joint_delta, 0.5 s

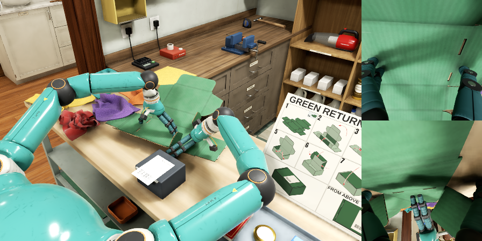R joints 117 59 -73 77 123 -61 -134, 636 -36 865, 6 67 -74, -99 13 3, 126, tips 0 -101 126, 12 103 129, -12 104 127. L joints 138 48 -97 68 106 -81 -43, 663 113 870, 15 2 -99, -1 100 1, 126, tips 0 85 140, 12 -90 138, -12 -84 141. Torso joints 299. Base. Camera -128 -489 1555, 71 44 -55, 51 -86 -2

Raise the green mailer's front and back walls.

R500422526349516451418500t500500500i500499500m500498502 L496488491493493495503500t500498501i500508504m500503501 B500500500
